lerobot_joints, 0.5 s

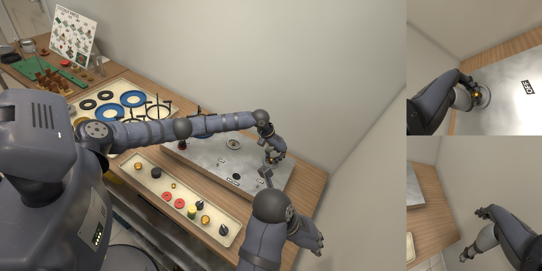R joints 85 18 -57 90 50 -103 55, 607 -58 274, 0 0 -100, 100 0 0, 96, tips 15 -12 123, 21 106 124, 4 106 125, -13 107 122, -28 104 102. L joints 65 33 -36 51 57 -69 -15, 733 356 86, -1 0 -100, -96 28 1, 8, tips 16 -35 124, 24 -58 125, 5 -59 125, -10 -41 58, -21 -40 53. Torso joints 662. Base. Camera 323 -285 871, 10 70 -71, 99 -6 9
{"right_j1.pos": 85.4, "right_j2.pos": 18.4, "right_j3.pos": -56.9, "right_j4.pos": 89.9, "right_j5.pos": 49.6, "right_j6.pos": -103.4, "right_j7.pos": 54.7, "right_grip.pos": 100, "right_thumb_x.pos": 15.0, "right_thumb_y.pos": -12.0, "right_thumb_z.pos": 123.1, "right_index_x.pos": 21.1, "right_index_y.pos": 105.6, "right_index_z.pos": 124.2, "right_middle_x.pos": 4.0, "right_middle_y.pos": 106.3, "right_middle_z.pos": 125.3, "right_ring_x.pos": -12.5, "right_ring_y.pos": 106.7, "right_ring_z.pos": 121.6, "right_little_x.pos": -28.1, "right_little_y.pos": 104.4, "right_little_z.pos": 102.2, "left_j1.pos": 65.2, "left_j2.pos": 33.1, "left_j3.pos": -36.0, "left_j4.pos": 51.0, "left_j5.pos": 56.6, "left_j6.pos": -68.6, "left_j7.pos": -14.6, "left_grip.pos": 8, "left_thumb_x.pos": 16.2, "left_thumb_y.pos": -35.4, "left_thumb_z.pos": 124.2, "left_index_x.pos": 24.0, "left_index_y.pos": -58.3, "left_index_z.pos": 125.5, "left_middle_x.pos": 5.5, "left_middle_y.pos": -58.8, "left_middle_z.pos": 124.5, "left_ring_x.pos": -9.6, "left_ring_y.pos": -40.6, "left_ring_z.pos": 58.2, "left_little_x.pos": -21.4, "left_little_y.pos": -40.3, "left_little_z.pos": 53.1, "t1.pos": 662.2, "forward.pos": 0.0, "left.pos": 0.0, "turn_left.pos": 0.0}

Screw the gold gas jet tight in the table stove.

{"right_j1.pos": 85.4, "right_j2.pos": 18.4, "right_j3.pos": -56.9, "right_j4.pos": 89.9, "right_j5.pos": 49.6, "right_j6.pos": -103.4, "right_j7.pos": 54.8, "right_grip.pos": 100, "right_thumb_x.pos": 14.9, "right_thumb_y.pos": -12.0, "right_thumb_z.pos": 123.1, "right_index_x.pos": 21.1, "right_index_y.pos": 105.6, "right_index_z.pos": 124.2, "right_middle_x.pos": 3.9, "right_middle_y.pos": 106.3, "right_middle_z.pos": 125.3, "right_ring_x.pos": -12.6, "right_ring_y.pos": 106.7, "right_ring_z.pos": 121.6, "right_little_x.pos": -28.2, "right_little_y.pos": 104.3, "right_little_z.pos": 102.2, "left_j1.pos": 74.2, "left_j2.pos": 27.6, "left_j3.pos": -34.5, "left_j4.pos": 28.2, "left_j5.pos": 69.6, "left_j6.pos": -73.7, "left_j7.pos": -52.5, "left_grip.pos": 0, "left_thumb_x.pos": 16.1, "left_thumb_y.pos": -49.2, "left_thumb_z.pos": 119.5, "left_index_x.pos": 22.3, "left_index_y.pos": -50.5, "left_index_z.pos": 122.8, "left_middle_x.pos": 5.5, "left_middle_y.pos": -53.1, "left_middle_z.pos": 121.8, "left_ring_x.pos": -10.6, "left_ring_y.pos": -42.0, "left_ring_z.pos": 56.3, "left_little_x.pos": -21.4, "left_little_y.pos": -41.3, "left_little_z.pos": 51.1, "t1.pos": 662.3, "forward.pos": 0.0, "left.pos": 0.0, "turn_left.pos": 0.0}
